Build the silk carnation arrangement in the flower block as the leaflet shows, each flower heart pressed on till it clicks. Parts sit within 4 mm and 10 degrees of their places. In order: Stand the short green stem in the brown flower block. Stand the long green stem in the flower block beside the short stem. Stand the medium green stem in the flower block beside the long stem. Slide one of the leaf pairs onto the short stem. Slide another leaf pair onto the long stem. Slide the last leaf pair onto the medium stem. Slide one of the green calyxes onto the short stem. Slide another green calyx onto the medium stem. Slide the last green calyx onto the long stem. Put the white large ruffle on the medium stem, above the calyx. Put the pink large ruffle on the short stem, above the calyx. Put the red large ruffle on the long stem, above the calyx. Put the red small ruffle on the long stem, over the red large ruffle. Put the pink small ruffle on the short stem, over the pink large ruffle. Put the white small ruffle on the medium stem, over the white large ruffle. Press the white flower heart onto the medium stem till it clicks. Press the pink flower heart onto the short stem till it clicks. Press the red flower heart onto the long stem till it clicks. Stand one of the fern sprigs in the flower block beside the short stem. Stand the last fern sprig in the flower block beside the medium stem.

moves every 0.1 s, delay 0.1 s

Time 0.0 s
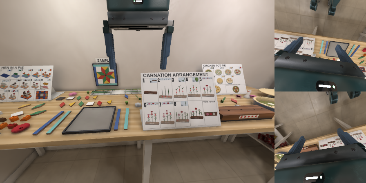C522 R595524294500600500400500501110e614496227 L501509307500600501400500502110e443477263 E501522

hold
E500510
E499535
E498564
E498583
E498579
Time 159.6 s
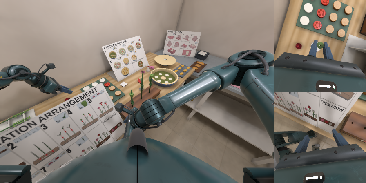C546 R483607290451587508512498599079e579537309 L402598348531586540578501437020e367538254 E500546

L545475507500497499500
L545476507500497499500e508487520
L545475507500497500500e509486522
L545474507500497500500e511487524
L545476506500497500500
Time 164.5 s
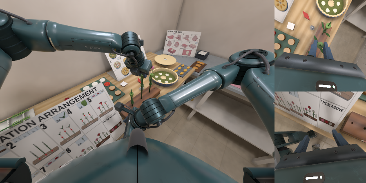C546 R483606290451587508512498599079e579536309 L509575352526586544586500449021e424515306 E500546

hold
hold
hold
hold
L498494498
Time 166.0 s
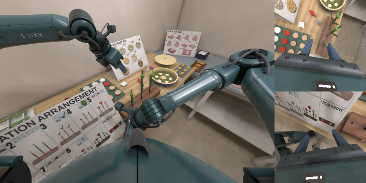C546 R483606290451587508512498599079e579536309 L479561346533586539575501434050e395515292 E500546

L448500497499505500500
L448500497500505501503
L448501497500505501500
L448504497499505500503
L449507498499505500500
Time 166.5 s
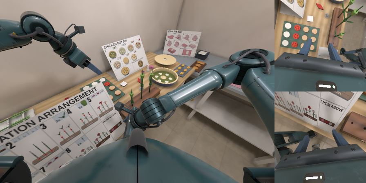C546 R483606290451587508512498599079e579536309 L450562345537586536568501427059e378523274 E500546

L450513498500505501503
L451518498500505501500
L454524497500505500504
L457529497500505500500e492509479
L461534498500504500503
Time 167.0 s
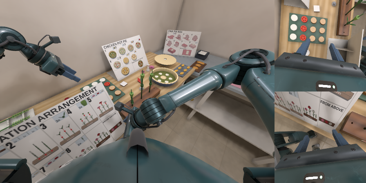C546 R483606290451587508512498599079e579536309 L423571344540586532561501421066e369532260 E500546

L465537499500504500500
L468542498500504501500
L470543498500503501500
L472544498500503500505
L473545499500503500500
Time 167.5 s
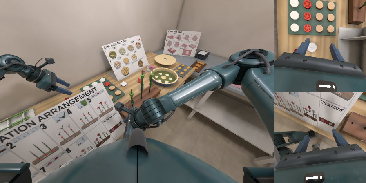C546 R483606290451587508512498599079e579536309 L404593343542586529555501417073e367537254 E500546

L473545499500503500503
L474543499500504501500
L477537498500503501500
L483528499500502500500
L489517499
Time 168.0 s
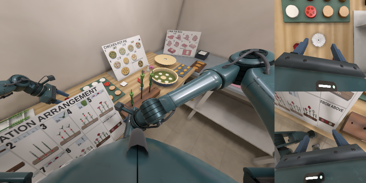C546 R483606290451587508512498599079e579536309 L391616343543586526550501414077e368542257 E500546

hold
L499501500
hold
hold
L505506502
L509512504
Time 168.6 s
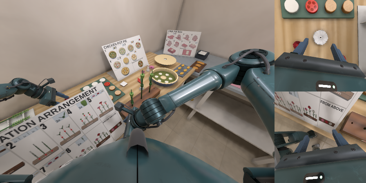C546 R483606290451587508512498599079e579536309 L389619343544586526550501413077e369543259 E500546

L510516505
L510517505e505501513
L509515505e504503510
L507511505e503505507
L505511503e503505505
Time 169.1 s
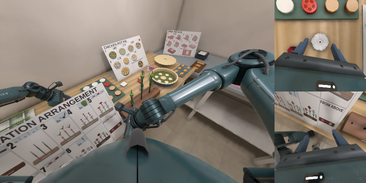C546 R483606290451587508512498599079e579536309 L394627345544586526550501413077e371545264 E500546

L505509503e503503505
L503506501e502501504
hold
hold
L500500500500500500474
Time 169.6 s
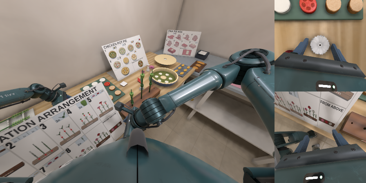C546 R483606290451587508512498599079e579536309 L396631346544586526550501413077e372546266 E500546

hold
hold
hold
hold
hold
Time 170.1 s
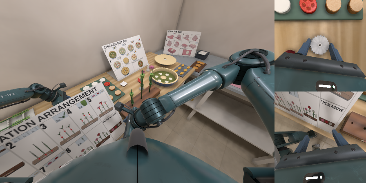C546 R483606290451587508512498599079e579536309 L396631346544586526550501413061e372546266 E500546

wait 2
L501489500
L503476499500498500500
L509465498500492500500
L516459497500487500500
L520457497500484500500
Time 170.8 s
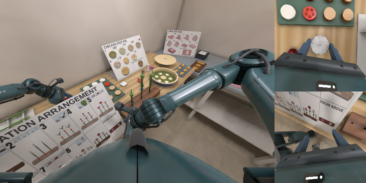C546 R483606290451587508512498599079e579536309 L399619346541586529557501418061e370542262 E500546

L521459496500482500500
L521460496500481500500
L521460496500481499500
L522459496500481499500
L522459496500481500500
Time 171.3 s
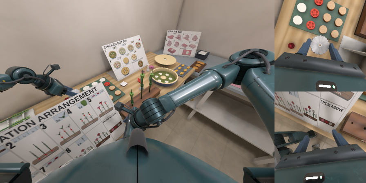C546 R483606290451587508512498599079e579536309 L410596343529586542581501441061e367537251 E500546

L521460496499481500500
L521460496499481499500
L523460496500481499500e505485514
L525460496500482500500e507482520
L529461496500482500500e511477526
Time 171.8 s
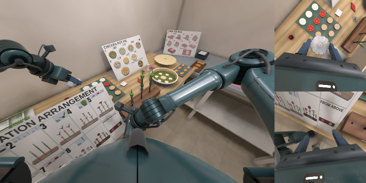C546 R483606290451587508512498599079e579536309 L423573341513586550596501473061e368533254 E500546

L534464496500482500500
L539467497500483500500
L543472498499485499500
L547478500500488499500
L550484501500490500500
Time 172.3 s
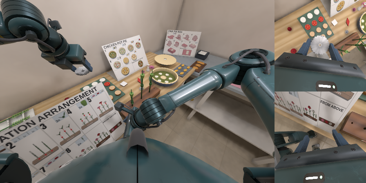C546 R483606290451587508512498599079e579536309 L443555339498586551600500504061e377518271 E500546

L552490502500493500500e542473536
L553495502500495499500e544477532
L552498503500497499500e545483529
L553500504500498499500e548487527
L554501504500497500500
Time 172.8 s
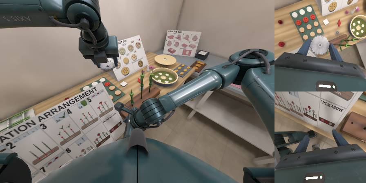C546 R483606290451587508512498599079e579536309 L472552340492586550599500515061e401505291 E500546

L554500503500497500500
L553500503501498499500
L553500503501498499500
L553501504500497500500
L553503506500497500500
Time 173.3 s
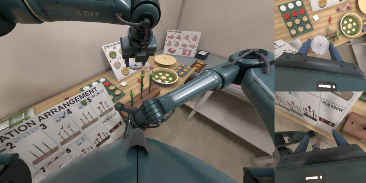C546 R483606290451587508512498599079e579536309 L502552341490586549598500521061e430502302 E500546

L550510510
L543519516501498499500
L531529522
L519535526
L508532523500500500500
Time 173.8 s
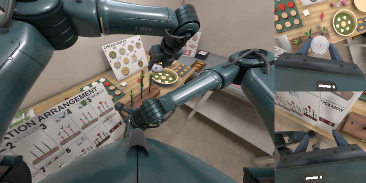C546 R483606290451587508512498599079e579536309 L525562349488586549597500525061e456508305 E500546

L501523517
L499512509
hold
L499500501
hold
hold
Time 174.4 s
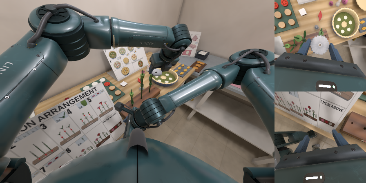C546 R483606290451587508512498599079e579536309 L526570355488586549597500525061e461515306 E500546

hold
L498501508
L495501517
L494502522
L494502523
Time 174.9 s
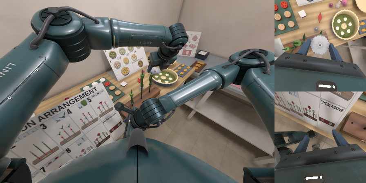C546 R483606290451587508512498599079e579536309 L525571360488587549597500525061e461516307 E500546

L496504518501500500500
L497505512
L499507505
L500507501
L500504500
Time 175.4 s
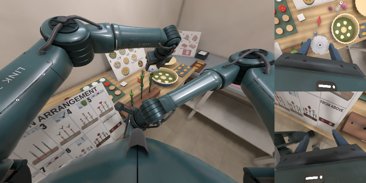C546 R483606290451587508512498599079e579536309 L523574367488586549597499525061e462519307 E500546

hold
hold
L500509500500500500509
L500517500
L500516500
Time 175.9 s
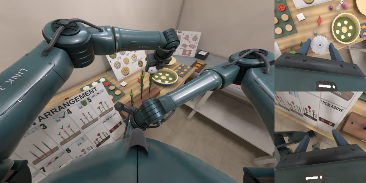C546 R483606290451587508512498599079e579536309 L523577367488586549597500525061e462521308 E500546

L500510500
L500505500
hold
hold
L500501500499500500516
hold
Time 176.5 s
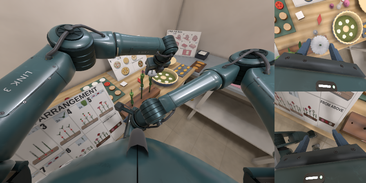C546 R483606290451587508512498599079e579536309 L523580367488586549597499525061e462523308 E500546

hold
hold
L501495497
L502486492
L498477492500502500500
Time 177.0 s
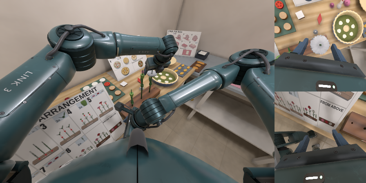C546 R483606290451587508512498599079e579536309 L523580367488587549597500525077e462523308 E500546

L490470497500504500500
L479469505500507500500e473479499
L470470514500511500500
L464471520500513500500
L463471521500513500500
